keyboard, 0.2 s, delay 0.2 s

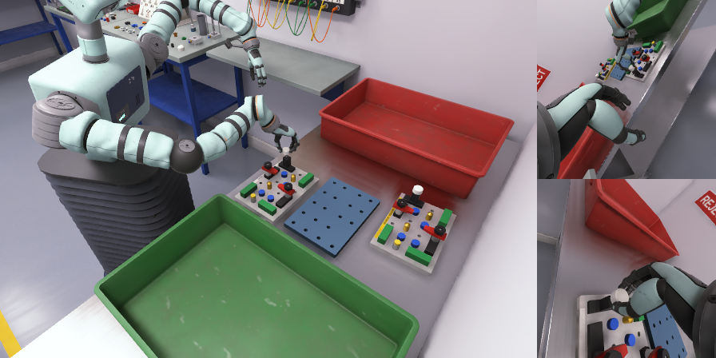R 43 685 910, 1 100 0, 99 -1 11, 21, tips 13 21 104, 20 55 105, 5 55 105. L -60 566 1198, 0 100 0, -51 0 86, 50, tips 13 -8 104, 20 -70 105, 5 -71 105. Base. Camera 783, -2 67 74, 100 3 0

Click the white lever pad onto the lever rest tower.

R> s1 x15
